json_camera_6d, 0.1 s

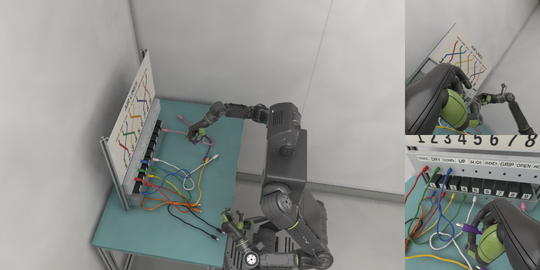R -41 45 1989, -10 96 24, -96 -16 22, 2, tips 18 34 106, 18 58 107, 7 45 63, -10 43 56, -22 42 51. L 135 322 1677, 9 -82 57, 88 33 34, 17, tips 17 -25 106, 17 -69 108, 6 -44 75, -10 -40 66, -21 -39 59. Base. Camera 1746, -2 -64 -77
{"right": {"position": [-0.041, 0.045, 1.989], "rotation": [-0.249, 0.212, -0.945, -0.963, -0.157, 0.219], "gripper": 0.002, "thumb": [0.018, 0.034, 0.106], "index": [0.018, 0.058, 0.107], "middle": [0.007, 0.045, 0.063], "ring": [-0.010, 0.043, 0.056], "little": [-0.022, 0.042, 0.051]}, "left": {"position": [0.135, 0.322, 1.677], "rotation": [0.465, -0.467, -0.753, 0.880, 0.335, 0.336], "gripper": 0.017, "thumb": [0.017, -0.025, 0.106], "index": [0.017, -0.069, 0.108], "middle": [0.006, -0.044, 0.075], "ring": [-0.010, -0.040, 0.066], "little": [-0.021, -0.039, 0.059]}, "base": [0.000, 0.000, 0.000]}

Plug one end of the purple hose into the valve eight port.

{"right": {"position": [-0.031, 0.010, 1.963], "rotation": [-0.262, 0.163, -0.951, -0.957, -0.175, 0.233], "gripper": 0.000, "thumb": [0.019, 0.045, 0.100], "index": [0.020, 0.047, 0.101], "middle": [0.007, 0.045, 0.063], "ring": [-0.011, 0.043, 0.056], "little": [-0.022, 0.042, 0.051]}, "left": {"position": [0.135, 0.322, 1.677], "rotation": [0.465, -0.467, -0.752, 0.880, 0.334, 0.336], "gripper": 0.017, "thumb": [0.017, -0.024, 0.106], "index": [0.017, -0.069, 0.108], "middle": [0.006, -0.044, 0.075], "ring": [-0.010, -0.040, 0.066], "little": [-0.021, -0.039, 0.059]}, "base": [0.000, 0.000, 0.000]}
